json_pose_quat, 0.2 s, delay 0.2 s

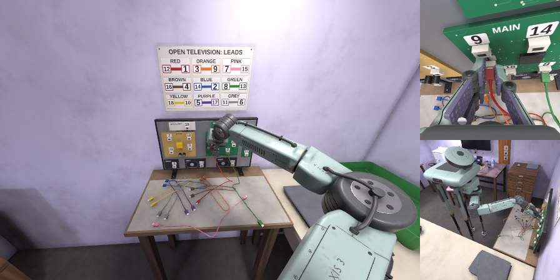R 878 -49 218, 71 15 -68, -1 -97 -23, 13. Base. Head -3 27. Camera 246 -5 566, 89 -5 -45, -5 -100 0
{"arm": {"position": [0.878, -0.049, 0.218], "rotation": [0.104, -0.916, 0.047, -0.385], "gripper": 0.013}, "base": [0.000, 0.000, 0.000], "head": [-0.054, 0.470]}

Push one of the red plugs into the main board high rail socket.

{"arm": {"position": [0.879, -0.048, 0.217], "rotation": [0.105, -0.915, 0.049, -0.387], "gripper": 0.028}}
